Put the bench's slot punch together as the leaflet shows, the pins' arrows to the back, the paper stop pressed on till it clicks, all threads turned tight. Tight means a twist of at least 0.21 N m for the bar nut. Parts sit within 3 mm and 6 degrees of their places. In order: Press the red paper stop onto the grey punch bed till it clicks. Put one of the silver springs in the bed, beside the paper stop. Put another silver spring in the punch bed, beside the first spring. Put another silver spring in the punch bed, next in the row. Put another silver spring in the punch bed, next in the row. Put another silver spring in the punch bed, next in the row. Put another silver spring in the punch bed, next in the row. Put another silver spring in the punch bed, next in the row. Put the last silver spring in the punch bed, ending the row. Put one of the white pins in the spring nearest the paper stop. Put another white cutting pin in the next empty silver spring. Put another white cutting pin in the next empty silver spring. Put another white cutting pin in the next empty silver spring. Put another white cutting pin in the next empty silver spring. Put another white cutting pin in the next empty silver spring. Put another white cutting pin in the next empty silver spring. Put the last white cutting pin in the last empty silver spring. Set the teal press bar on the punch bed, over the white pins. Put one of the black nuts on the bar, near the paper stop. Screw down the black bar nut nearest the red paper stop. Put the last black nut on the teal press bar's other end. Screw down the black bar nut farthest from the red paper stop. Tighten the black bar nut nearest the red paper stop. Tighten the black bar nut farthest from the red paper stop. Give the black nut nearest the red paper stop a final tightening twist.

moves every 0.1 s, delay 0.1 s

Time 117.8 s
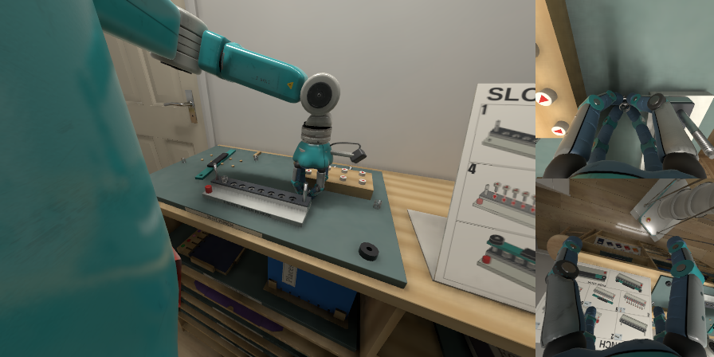C528 R588486239500600500443500582126t500427623i572500623m500572623r428500623e593420168 L523558344499600500534500406011t500512623i512500623m500488622r488500623e457482360 E555528

L499492499t500495497
L499479499m500506497
L490472500499500499500
L474474502499500498500
L458482504498500497500
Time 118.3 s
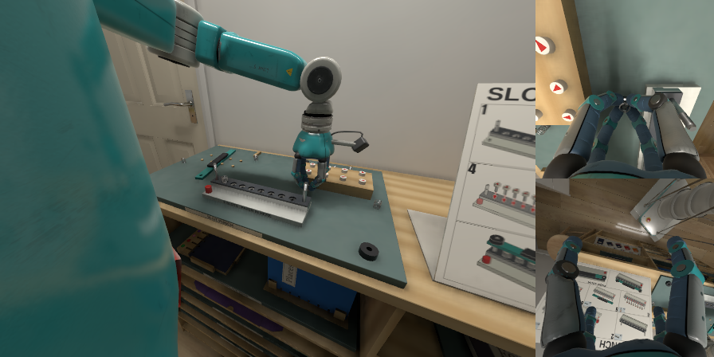C528 R588486239500600500443500582126t500427623i572500623m500572623r428500623e593420168 L521550344500600499534499406010t500512622i512500623m500489622r489500623e450476360 E555528

L450491505498500496500
L447497504497500495500
L448499504497500495500
L449499505497500495500
L451499505498500495500
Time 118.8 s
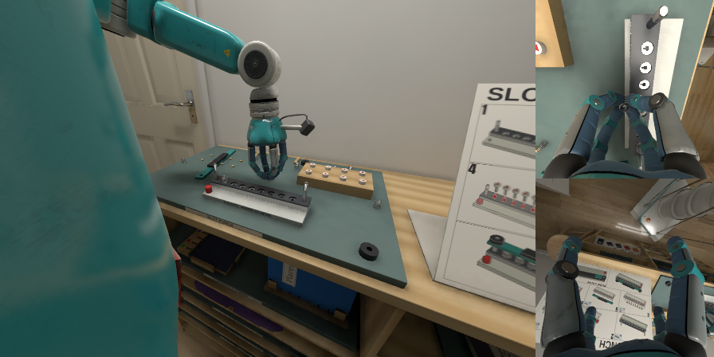C528 R588486239500600500443500582126t500427623i572500623m500572623r428500623e593420168 L495547346508600495534493406010t500512622i512500623m500489622r489500623e422462353 E555528

L457501504498500497500
L468503503499500498500
L481504502499500499500
L491502501
hold
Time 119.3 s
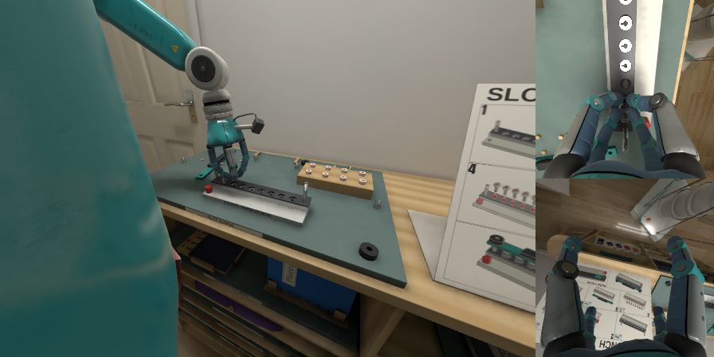C528 R588486239500600500443500582126t500427623i572500623m500572623r428500623e593420168 L478548348513599493533489406010t500512622i512500623m500489622r489500623e412453346 E555528

hold
hold
Lt500496498i488500494m500505498
hold
L501499500
